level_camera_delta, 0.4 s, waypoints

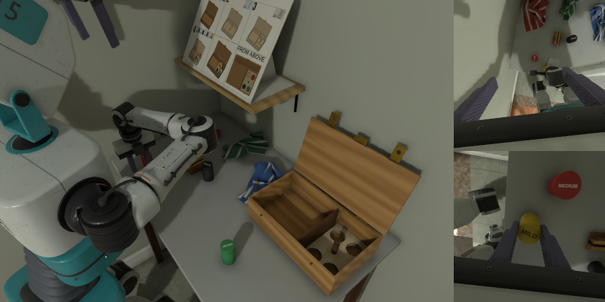R -345 753 788, 0 100 0, 81 0 58, 41. L -388 290 878, 10 99 14, 82 0 -57, 128. Base. Camera 818, -4 64 77, 100 5 0

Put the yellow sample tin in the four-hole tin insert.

R552429470500500500495 L500500500 B500500500
